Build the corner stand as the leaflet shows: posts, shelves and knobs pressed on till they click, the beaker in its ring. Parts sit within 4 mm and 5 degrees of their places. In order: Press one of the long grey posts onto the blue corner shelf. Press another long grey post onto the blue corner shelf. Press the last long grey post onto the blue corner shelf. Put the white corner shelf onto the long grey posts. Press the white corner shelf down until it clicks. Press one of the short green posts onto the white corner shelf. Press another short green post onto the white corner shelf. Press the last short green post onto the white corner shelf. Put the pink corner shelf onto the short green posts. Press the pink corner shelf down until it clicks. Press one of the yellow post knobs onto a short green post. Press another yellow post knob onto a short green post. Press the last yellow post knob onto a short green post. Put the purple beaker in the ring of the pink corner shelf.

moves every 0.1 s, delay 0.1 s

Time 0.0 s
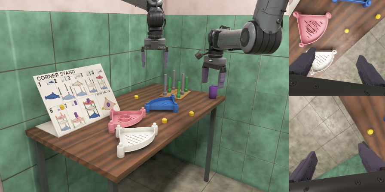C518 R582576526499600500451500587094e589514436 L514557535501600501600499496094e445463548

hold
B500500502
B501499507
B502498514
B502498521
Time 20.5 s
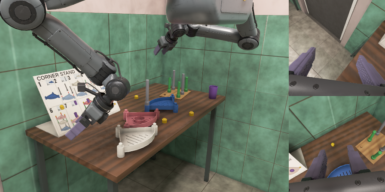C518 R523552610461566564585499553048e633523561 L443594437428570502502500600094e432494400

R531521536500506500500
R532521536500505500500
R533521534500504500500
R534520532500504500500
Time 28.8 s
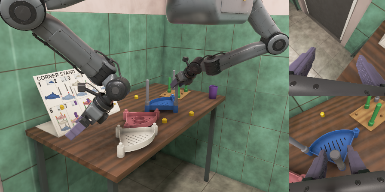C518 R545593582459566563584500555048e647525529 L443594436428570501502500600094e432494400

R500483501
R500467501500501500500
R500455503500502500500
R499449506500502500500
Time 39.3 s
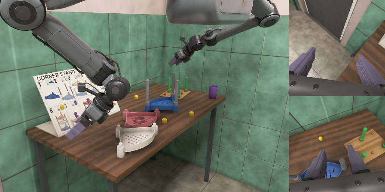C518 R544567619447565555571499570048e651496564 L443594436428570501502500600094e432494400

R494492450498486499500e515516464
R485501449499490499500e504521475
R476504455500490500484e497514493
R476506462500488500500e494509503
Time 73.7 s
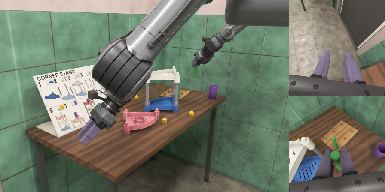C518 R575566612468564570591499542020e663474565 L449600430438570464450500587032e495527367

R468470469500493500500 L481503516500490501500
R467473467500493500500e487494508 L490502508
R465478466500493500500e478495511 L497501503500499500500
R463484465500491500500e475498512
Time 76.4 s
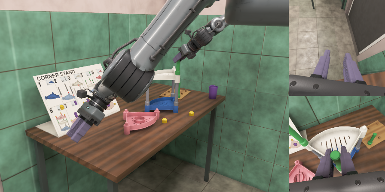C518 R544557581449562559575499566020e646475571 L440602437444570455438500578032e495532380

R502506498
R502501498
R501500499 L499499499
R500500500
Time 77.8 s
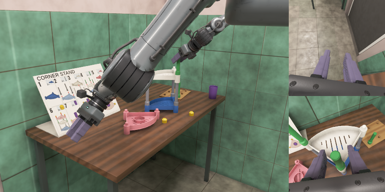C518 R545557581449563559575500566048e646475571 L440602436444570455438500578032e495532380

R500469500
R500457502
R500450504
R501448508e501479500
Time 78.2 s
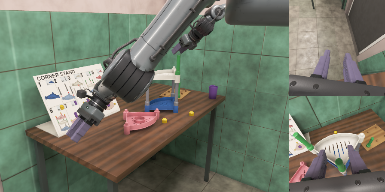C518 R544542581448563558575500566048e650472571 L440602436444570455438500578032e495532380

R501450513
R502456524
R504469533
R504493540501500500500
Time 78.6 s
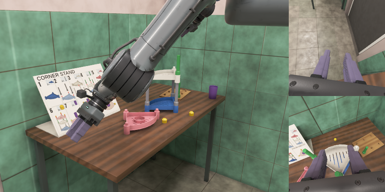C518 R545522589449563558575500566048e652464570 L440602436444570455438500578032e495532380

R504516543
R504531540
R504538537
R504540535501500501500
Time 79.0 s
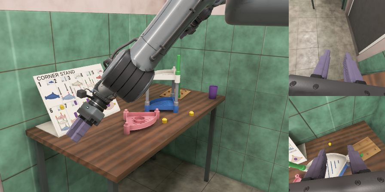C518 R546529607449563559575499566048e657467568 L440602436444570455438500578032e495532380

R506541533
R507542531
R509544530e488509504
R511545527e487510504
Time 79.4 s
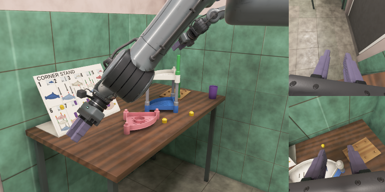C518 R549548622449562559575499566048e655471569 L440602436444570455438500578032e495532380

R515545524501501501500e488513503
R519547518
R521548513
R520549511
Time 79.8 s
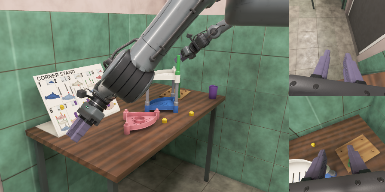C518 R555567632449561560576500565048e649477570 L440602436444570455438500578032e495532380

R516549510500501500500
R509549511 L500500500
R502548512
R497539511
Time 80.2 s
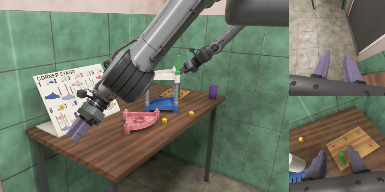C518 R561589637449562560576500565048e642487570 L440602436444570455438500578032e495532380

R495527508501501500500
R497514504e484511498
hold
hold
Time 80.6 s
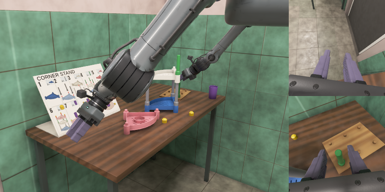C518 R559599640449561561577499564048e631496569 L440602436444569455438500578032e495532380

hold
R497509504500500501500
R494518508
R493522507
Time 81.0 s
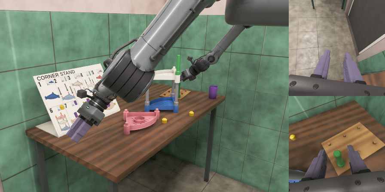C518 R559601642449561561577500564048e630498568 L440602437444570455438500578032e495532380

R494521507
R495518506
R496513505
R498507503
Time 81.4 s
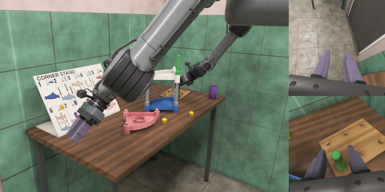C518 R556610644449561561577500564048e620509563 L440602436444570455438500578032e495532380

hold
hold
R500500500499500500460
R500500500499500500460
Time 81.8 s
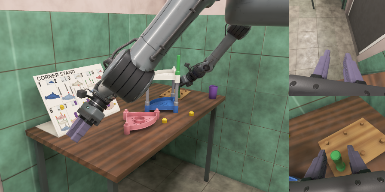C518 R556611645449561561577500564048e618511561 L440602437444570455438500578032e495532380

R500500501500500500460
R500500500
R500500499500500500467
hold
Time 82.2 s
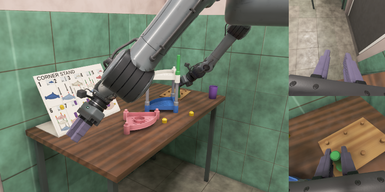C518 R556611645449561561577500564021e618511561 L440602436444570455438500578032e495532380

hold
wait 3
R500489500
R500478500
R501472502
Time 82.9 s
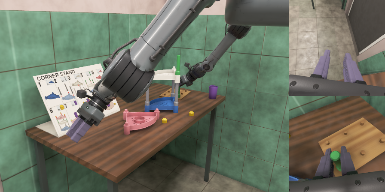C518 R555609645449561561577500564020e619509562 L440602436444569455438500578032e495532380

R500470500
R499462498
R499453498
R498449497
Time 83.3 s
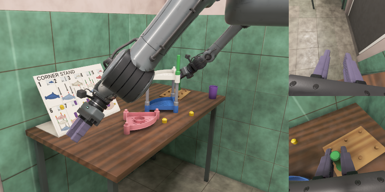C518 R556595645449561561577500564020e629496569 L440602436444570455438500578032e495532380

R497449494e527466505
R495450489500501501500e525469502
R493450486
R491452482500500500500
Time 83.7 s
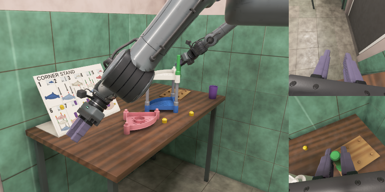C518 R554572641449560561577501563020e641481572 L440602436444570455438500578032e495532380

R488456477
R483462472
R480471470
R482489475
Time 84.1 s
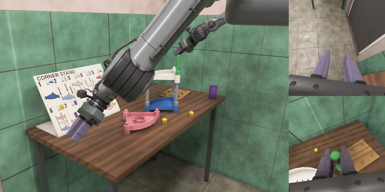C518 R550553631449560561577501564020e650473570 L440602437444570455438500578032e495531380

R486504483
R492507491
hold
hold
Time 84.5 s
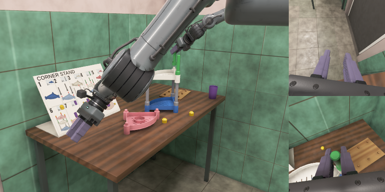C518 R544551623449560561577500563020e648473571 L440602436444569455438500578032e495531380

hold
hold
R500500500500501500500
R500502500
R499505499499500499500
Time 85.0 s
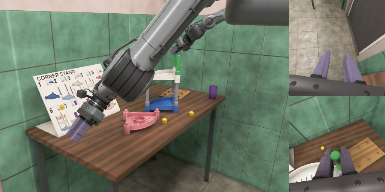C518 R544551623450560562578501563020e647473571 L440602436444570455438500578032e495531380

R500507499
R500507500
R501508500e497500501
R500508500e496501501
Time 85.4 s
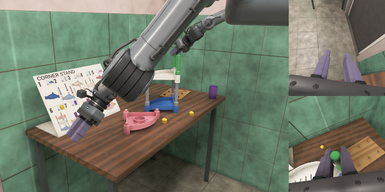C518 R544554623450561561578500563020e646474571 L440602436444570455438500578032e495531380

R500508500e496501501
R500508500
R500507500
R501510499
